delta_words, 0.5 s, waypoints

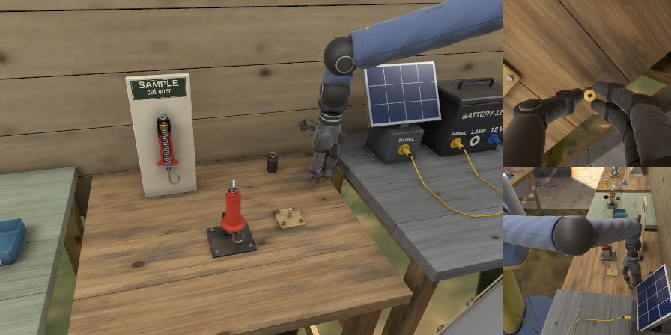R 223 621 891, 0 100 0, 54 0 84, 10, tips 0 -16 176, 15 17 178, -15 17 178. Base. Camera 678, 2 56 83, 100 -3 0

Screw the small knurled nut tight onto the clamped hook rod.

R left 118 up 108 near 120 ccw 27 close 10t500505498i500496499m500496499 B500500500
